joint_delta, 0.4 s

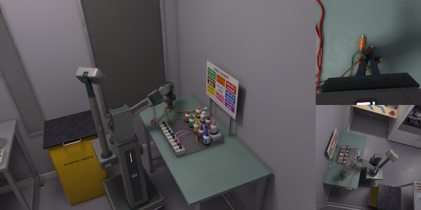R joints -62 -58 -110 89 -56 74 -41, 184 -547 23, 0 1 -100, 3 -100 -1, 14. Torso joints 426. Base. Camera -1606 340 1295, 78 -33 -53, -44 -89 -9

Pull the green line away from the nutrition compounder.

R500498498502498497501486 B500500500
